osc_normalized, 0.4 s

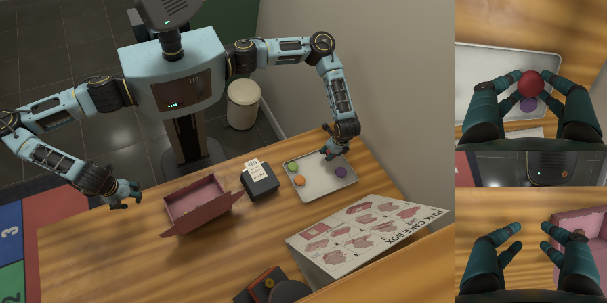R 340 -287 941, 0 13 -99, 0 99 13, 29, tips 18 -23 131, 19 23 132, -19 23 131, -19 -23 132. L 413 520 849, -2 18 -98, -13 98 18, 27, tips 19 22 130, 19 -22 131, -19 -22 131, -19 20 131. Base. Camera 701 -85 1795, -42 18 -89, 37 93 2

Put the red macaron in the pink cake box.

[0.000, -0.002, -0.001, 0.000, 0.000, 0.000, 0.48, 0.000, 0.000, 0.000, 0.000, 0.000, 0.000, 0.000, 0.000, 0.000, 0.000, 0.000, 0.000, -0.025, -0.591, 0.123, -0.005, 0.005, -0.002, 0.77, 0.000, 0.000, 0.000, 0.000, 0.000, 0.000, 0.000, 0.000, 0.000, 0.000, 0.000, 0.000, 0.000, 0.000, 0.000]
